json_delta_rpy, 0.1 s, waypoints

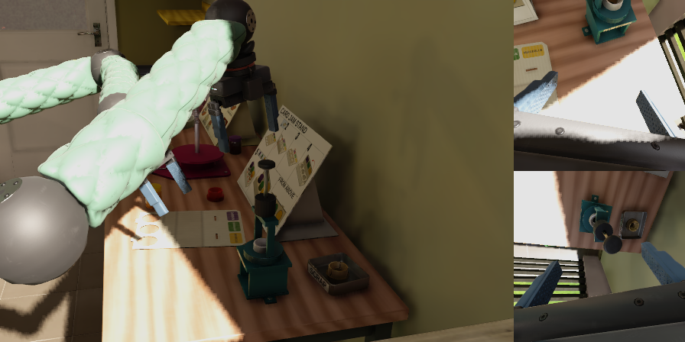R 760 -366 340, 18 -3 -98, 95 28 17, 108. L 640 -242 174, 43 -35 -83, -64 -77 -1, 107. Camera 407 -1232 637, 37 85 -37, 92 -38 3

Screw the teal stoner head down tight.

{"right": {"position": {"x": -4.9, "y": 2.2, "z": 5.0}, "rotation": {"roll": -0.3, "pitch": -1.4, "yaw": 1.0}}, "left": {"position": {"x": 1.1, "y": -0.2, "z": 0.3}, "rotation": {"roll": -0.4, "pitch": -0.1, "yaw": -0.2}}}
